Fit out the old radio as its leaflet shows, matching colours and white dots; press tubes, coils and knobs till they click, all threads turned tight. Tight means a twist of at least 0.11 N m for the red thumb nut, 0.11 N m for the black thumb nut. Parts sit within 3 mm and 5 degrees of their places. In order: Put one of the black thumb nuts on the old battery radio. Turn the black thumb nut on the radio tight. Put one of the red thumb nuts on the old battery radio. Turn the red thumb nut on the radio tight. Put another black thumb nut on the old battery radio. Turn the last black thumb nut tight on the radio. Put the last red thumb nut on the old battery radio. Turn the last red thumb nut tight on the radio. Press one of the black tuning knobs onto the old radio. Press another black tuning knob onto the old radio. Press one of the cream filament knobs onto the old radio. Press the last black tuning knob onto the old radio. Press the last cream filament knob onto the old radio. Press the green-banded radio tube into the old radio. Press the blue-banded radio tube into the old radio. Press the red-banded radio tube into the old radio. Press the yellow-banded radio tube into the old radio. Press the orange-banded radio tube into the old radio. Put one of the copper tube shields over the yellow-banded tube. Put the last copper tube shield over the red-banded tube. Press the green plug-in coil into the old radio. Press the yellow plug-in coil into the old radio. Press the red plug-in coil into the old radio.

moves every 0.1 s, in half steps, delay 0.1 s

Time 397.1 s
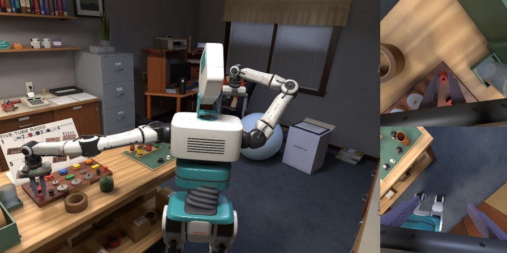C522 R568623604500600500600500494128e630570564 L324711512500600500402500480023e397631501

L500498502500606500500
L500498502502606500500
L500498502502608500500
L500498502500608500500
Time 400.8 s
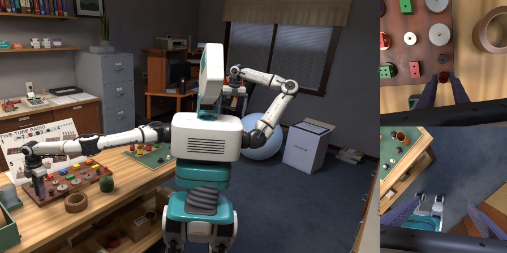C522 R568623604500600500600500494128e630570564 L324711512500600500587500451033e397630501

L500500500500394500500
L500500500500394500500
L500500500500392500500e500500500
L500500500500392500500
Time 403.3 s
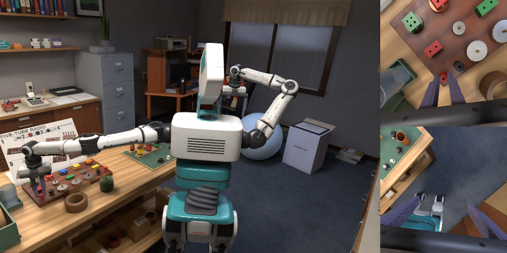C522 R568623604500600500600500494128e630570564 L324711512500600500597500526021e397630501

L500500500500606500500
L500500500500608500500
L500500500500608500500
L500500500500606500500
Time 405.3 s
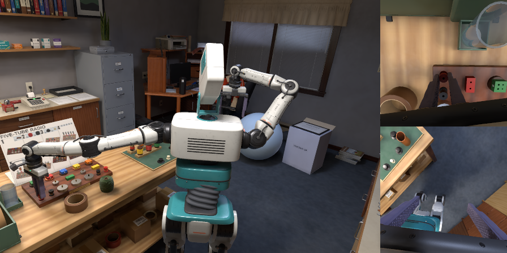C522 R568623604500600500600500494128e630571564 L324711512500600500417500556022e398632501

hold
L500500500500502500494
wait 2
L500500500500530500500
L500500500500554500500
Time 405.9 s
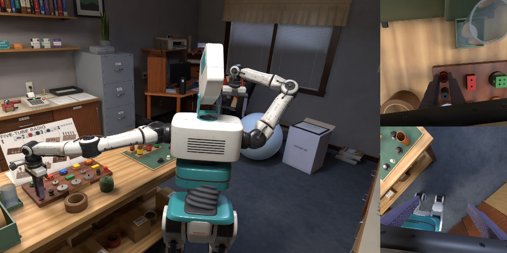C522 R568623604500600500600500494128e630571564 L324711512500600500421500561022e398632501

L500500500500540500500
L500500500500516500504
hold
hold
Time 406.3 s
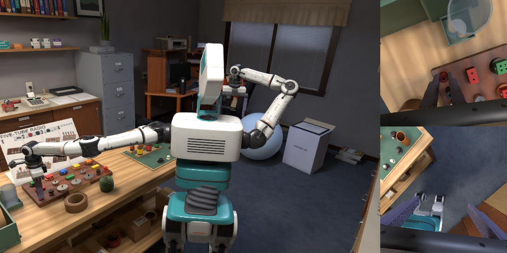C522 R568623604500600500600500494128e630571564 L324711512500600500437500578023e398632501

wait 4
L500500502500500500522
hold
L500500500
hold
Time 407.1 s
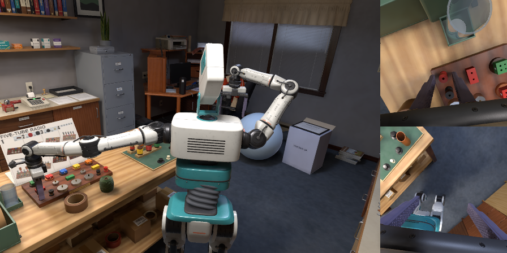C522 R568623604500600500600500494128e630571564 L324711513500600500437500578045e398632501

L500484500
L502456502
L517442512500502500500
L541444532500504500500e522474458
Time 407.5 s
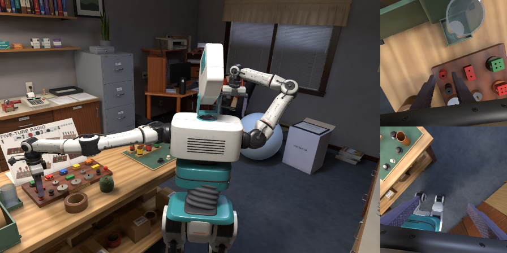C522 R568623604500600500600500494128e630571564 L325704513500600500437500578045e398629500

L563460550500506500500e529482449
L576482563500508500500e532488455
L585498571500508498500e529492463
L587504572502508498500e520498474
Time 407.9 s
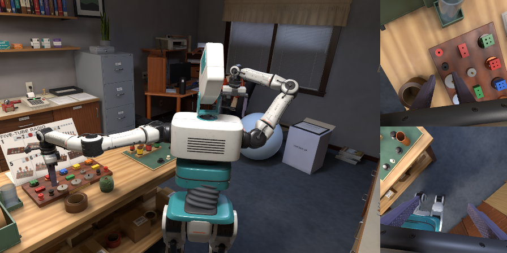C522 R568623604500600500600500494128e630570564 L339697525499600499442500581045e405624490

L587504572502508498500e514498483
L587504572502508498500e509500489
L587504572502508498500
L589504572502508498500
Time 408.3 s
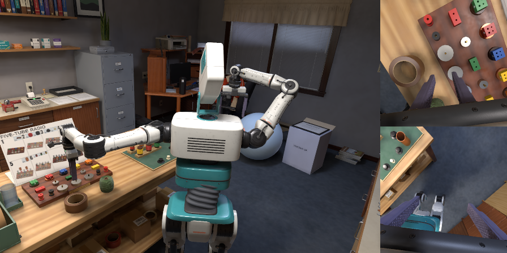C522 R568623604500600500600500494128e630570564 L358698541499600500447500585045e408624485

L589504572500508496500
L587502572502508496500e486502517
L585502573502508498500e482506522
L587502572502508498500e475510532
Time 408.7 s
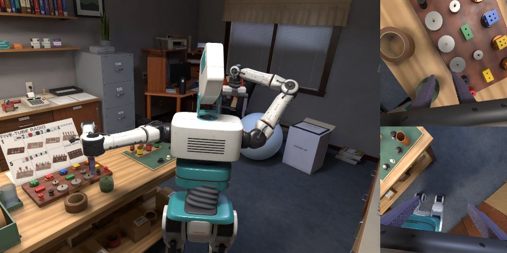C522 R568623604500600500600500494128e630570564 L377698556500600500452500588045e407622487

L587502572500508498500e469504539
L585504573500508498500e465502551
L585504573500508498500e461504562
L585502571502508500500e464506568
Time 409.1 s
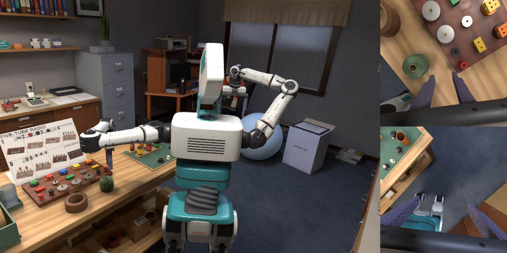C522 R568623604500600500600500494128e630570564 L396699572500600499457500591045e400623496

L585502571502508500500e463508580
L587502570500508498500
L587500572500508498500
L587502572502508498500
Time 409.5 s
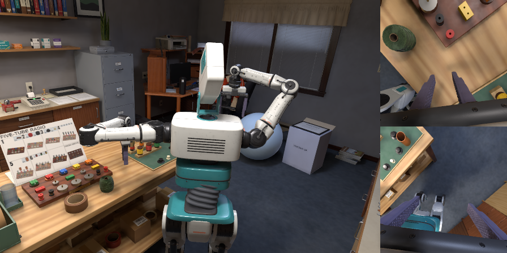C522 R568623604500600500600500494128e630570564 L415699588500600499463501593045e392625515

L585502571502508498500
L585502571502508500500
L585502571502508500500
L585500571502508498500
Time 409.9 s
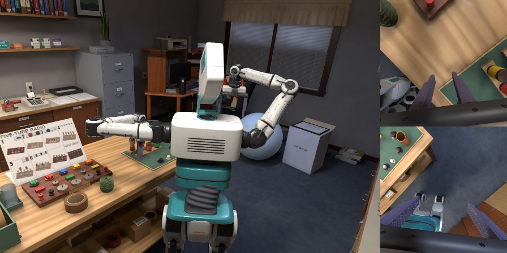C522 R568623604500600500600500494128e630570564 L435700603499600500469500595045e389625541

L585500573500508498500
L585502573500508500500
L582510567502508500500
L574522559502508500500e546508586
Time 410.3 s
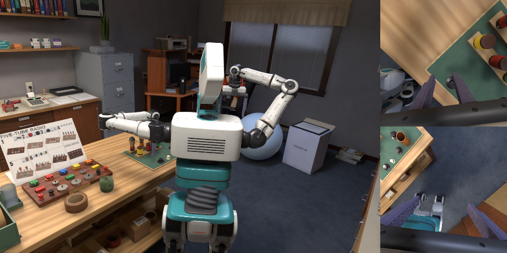C522 R568623604500600500600500494128e630570564 L453700619499600499475501597045e395627568

L552536543e538510561
L526546524502502498500e518514526
L507540507e507512507
hold
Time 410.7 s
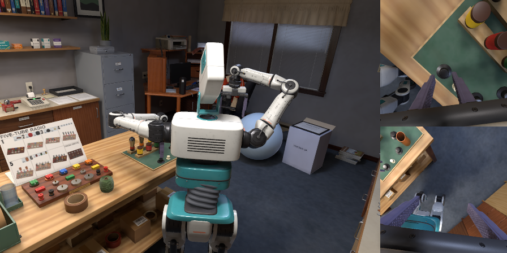C522 R568623604500600500600500494128e630570564 L463709627500600499478501597045e404630582

L498502500502500500500
hold
L500500498
L500510498
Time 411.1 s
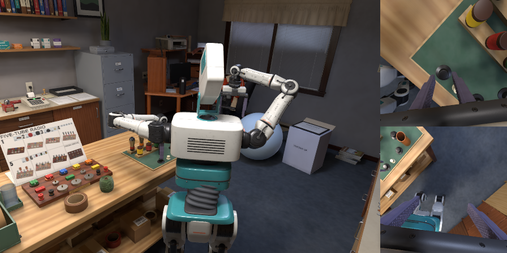C522 R568623604500600500600500494128e630570564 L463710627500600500478500597045e404630582

L498526500
L498536500
L498534500
L500522500
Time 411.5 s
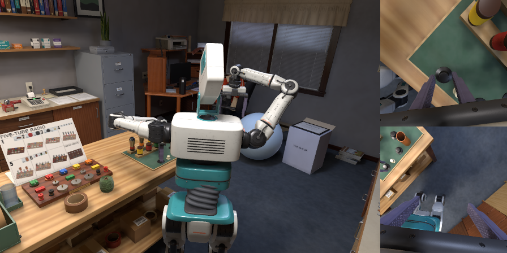C522 R568623604500600500600500494128e630570564 L463715627500600500478500597045e404632582

hold
hold
L500500502
hold
L500500500
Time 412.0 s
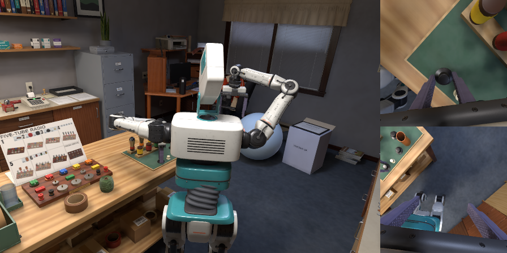C522 R568623604500600500600500494128e630570564 L463717627500600500478500597045e404633583

L500500498500500500460
L500500500500500500460
L500500500500500500460
hold
L500500500500500500471
